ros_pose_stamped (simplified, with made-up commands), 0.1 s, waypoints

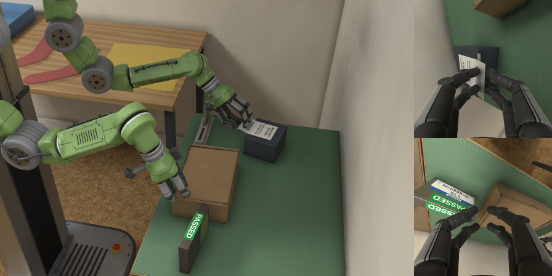R 503 -154 142, 33 16 -93, -45 90 0, 15, tips 19 -15 147, 18 15 147, -18 15 146, -18 -15 147. L 617 250 83, 71 -18 -68, -66 17 -73, 6, tips 18 9 147, 18 -13 147, -18 -13 147, -18 6 147. Base. Camera 734 -949 978, -15 77 -63, 98 20 1
right_pose: {position: {x: 0.5032, y: -0.1545, z: 0.1424}, orientation: {x: -0.225, y: 0.956, z: 0.042, w: 0.184}}
right_gripper: {position: 0.0146}
right_thumb: {thumb_x: 0.0188, thumb_y: -0.0152, thumb_z: 0.1465}
right_index: {index_x: 0.0184, index_y: 0.0154, index_z: 0.1469}
right_middle: {middle_x: -0.0184, middle_y: 0.0147, middle_z: 0.1463}
right_ring: {ring_x: -0.0184, ring_y: -0.0146, ring_z: 0.1469}
left_pose: {position: {x: 0.6170, y: 0.2498, z: 0.0833}, orientation: {x: -0.564, y: 0.723, z: -0.314, w: 0.245}}
left_gripper: {position: 0.0059}
left_thumb: {thumb_x: 0.0184, thumb_y: 0.0088, thumb_z: 0.1465}
left_index: {index_x: 0.0184, index_y: -0.0131, index_z: 0.1466}
left_middle: {middle_x: -0.0184, middle_y: -0.0131, middle_z: 0.1466}
left_ring: {ring_x: -0.0184, ring_y: 0.0065, ring_z: 0.1466}
base: {forward: 0.0000, left: 0.0000, turn_left: 0.000}

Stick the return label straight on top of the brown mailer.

right_pose: {position: {x: 0.5031, y: -0.1544, z: 0.1424}, orientation: {x: -0.225, y: 0.956, z: 0.042, w: 0.184}}
right_gripper: {position: 0.0149}
right_thumb: {thumb_x: 0.0188, thumb_y: -0.0150, thumb_z: 0.1462}
right_index: {index_x: 0.0184, index_y: 0.0159, index_z: 0.1474}
right_middle: {middle_x: -0.0184, middle_y: 0.0150, middle_z: 0.1464}
right_ring: {ring_x: -0.0184, ring_y: -0.0151, ring_z: 0.1465}
left_pose: {position: {x: 0.6183, y: 0.2497, z: 0.0928}, orientation: {x: -0.567, y: 0.721, z: -0.313, w: 0.247}}
left_gripper: {position: 0.0015}
left_thumb: {thumb_x: 0.0184, thumb_y: 0.0051, thumb_z: 0.1459}
left_index: {index_x: 0.0184, index_y: -0.0095, index_z: 0.1456}
left_middle: {middle_x: -0.0184, middle_y: -0.0095, middle_z: 0.1456}
left_ring: {ring_x: -0.0184, ring_y: 0.0056, ring_z: 0.1464}
base: {forward: -0.0003, left: -0.0001, turn_left: 0.000}
